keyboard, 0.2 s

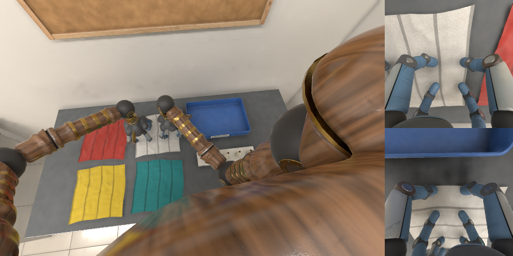R -121 918 428, 0 100 1, -63 0 -78, 75, tips 0 -47 179, 47 0 179, 0 47 179, -47 0 179. L -297 918 399, 0 100 0, -63 0 -78, 74, tips 0 47 179, 47 0 179, 0 -47 179, -47 0 179. Base. Head -28 64. Camera 1761, 0 90 43, 100 0 0

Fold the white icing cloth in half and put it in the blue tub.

R> f3 L> f1
